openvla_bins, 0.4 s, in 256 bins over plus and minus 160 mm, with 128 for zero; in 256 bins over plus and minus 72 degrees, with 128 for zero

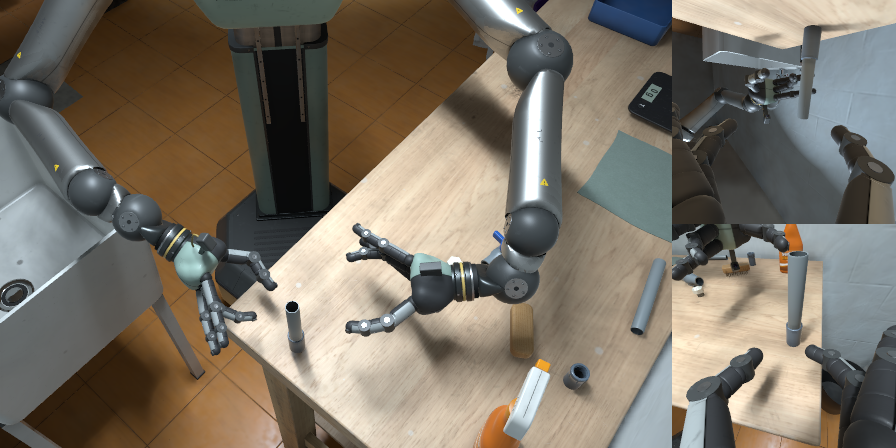R -129 122 972, 82 57 9, -43 71 -55, 45, tips 0 -32 145, 23 101 131, 0 31 146, -23 102 129. L 32 101 911, -98 9 16, -2 82 -57, 103, tips 0 62 146, 23 -102 129, 0 -59 147, -23 -98 133. Camera 940, 0 -57 -82

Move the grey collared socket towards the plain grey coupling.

140 110 138 128 127 127 93 128 128 128 128 128 128 128 128 128 128 128 128 154 98 141 125 162 118 157 128 123 127 128 128 128 128 139 128 128 128 128
